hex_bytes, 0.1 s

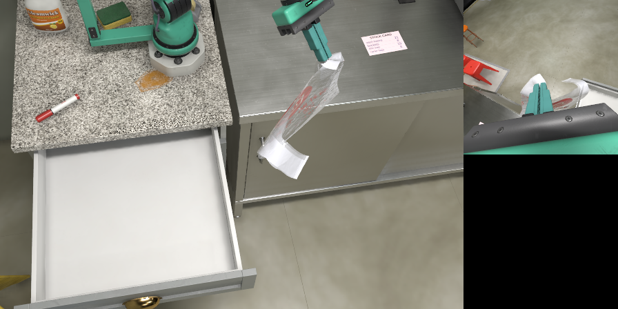R 198 787 656, 48 71 -51, -73 0 -68, 2. Camera 1374, 2 88 48, 100 -2 0

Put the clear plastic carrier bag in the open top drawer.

82B9307D579780087AF9A
